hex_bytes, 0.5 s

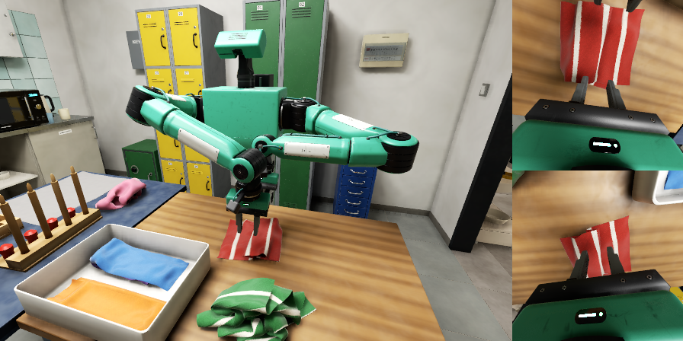R -25 420 583, -3 99 11, -98 -5 19, 36. L 3 421 708, -11 98 -15, -98 -8 20, 36. Base. Camera 516, 0 38 93, 100 0 0

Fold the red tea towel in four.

81FABD97188C88373CAC7796B4D98288F807713AC1800800800
